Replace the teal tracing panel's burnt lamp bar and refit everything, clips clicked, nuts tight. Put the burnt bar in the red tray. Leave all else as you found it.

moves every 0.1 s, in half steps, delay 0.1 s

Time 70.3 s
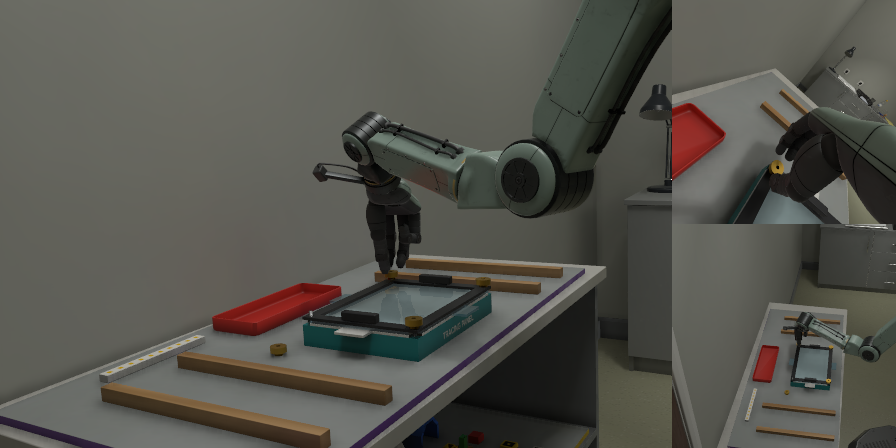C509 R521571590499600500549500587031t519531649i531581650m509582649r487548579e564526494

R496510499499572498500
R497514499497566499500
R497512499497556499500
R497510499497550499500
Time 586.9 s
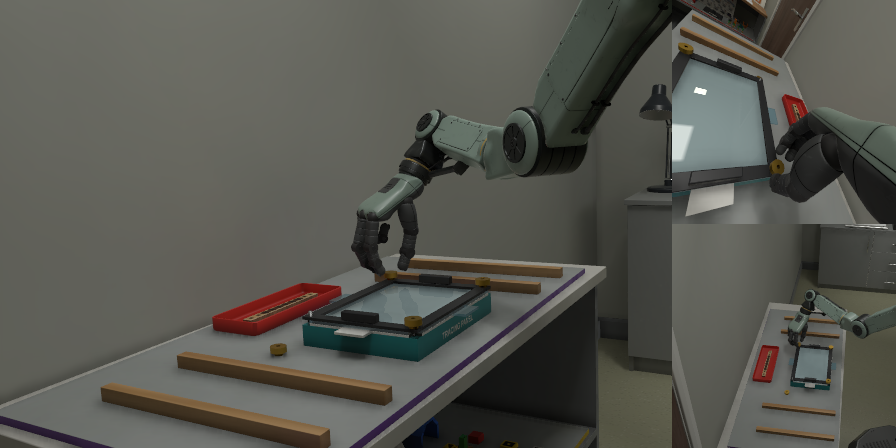C509 R521572590500600501409500458031t519531648i530581650m508582650r487549580e574517523

R499508498499466498500
R499506496499472498500
R497506497500474500500
R497506497500474500500
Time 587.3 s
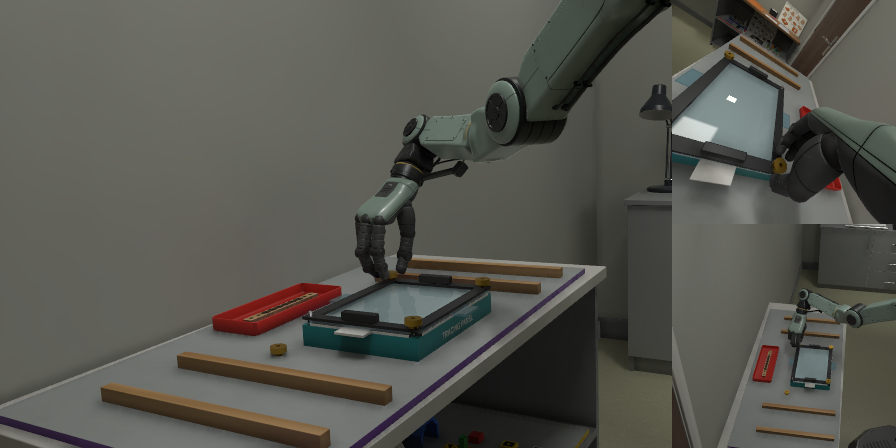C509 R521574590500600500424500435031t519531648i530581650m508582650r487549580e569506532

R499504496499476498500
R499502496499484498500
hold
hold
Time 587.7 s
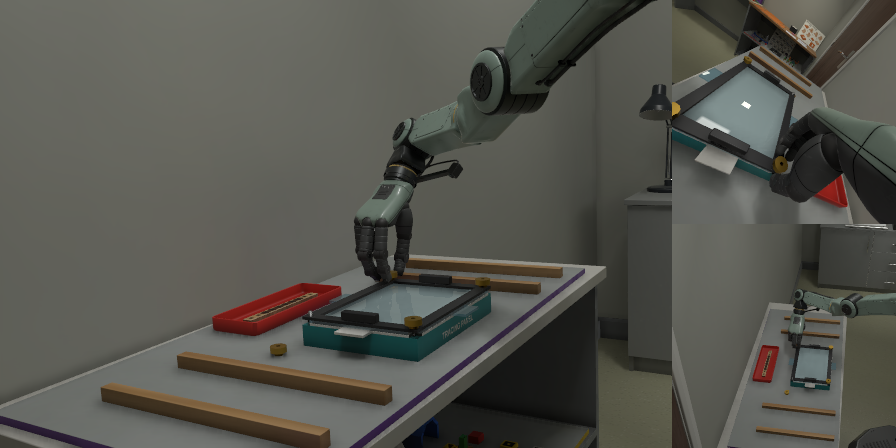C509 R521575591500600499434500425031t519531648i530581650m508582650r487549580e565494538

hold
R500500494500502500500t500503500i500496500m500497500
R500500494500504500500t500505500i500494500m500495500
R500502494502506499500i500494500
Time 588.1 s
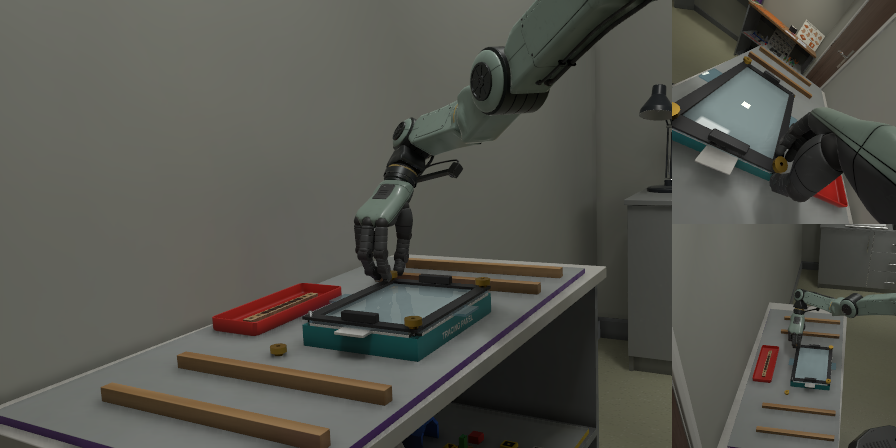C509 R521575591500600499433500425028t519532648i530579650m508580650r487549580e565494538

R498502494502506499500t500504500i500494500m500495500
R499502496500510500500t500503500m500495500
R499502498500518500500i500498499m500499499
R499504496500528500500t501508498i499496498m500498499r500500497
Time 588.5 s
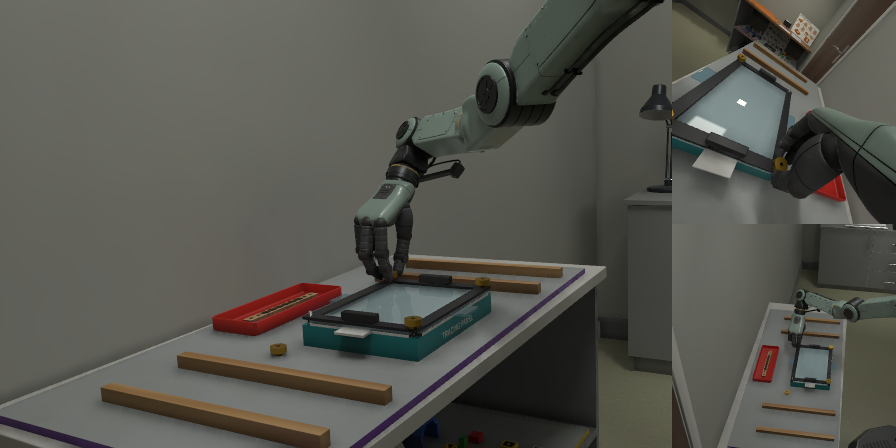C509 R521575591500600500428500430019t519536649i531574651m508575650r487549580e567499536

R499502496500538500500t502513496i499493497m500496497r500500496
R499502496500542500500t502516495i499492497m500494497
R497502497502546499500t502514495m500494497r500500497
R497500497502554499500t503515496i498491498m500493498r500500497
